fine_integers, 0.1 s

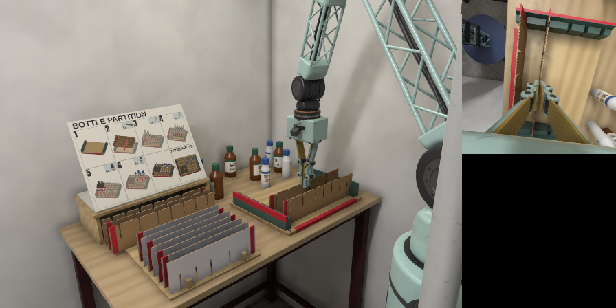R 600 -198 106, 0 -1 -100, 100 0 0, 2. Camera -199 757 620, 75 -58 -31, -62 -78 -4
59971,-19784,10634,22173,22196,-58,152

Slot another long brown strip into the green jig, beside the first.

59981,-19767,10537,22170,22203,-50,1652
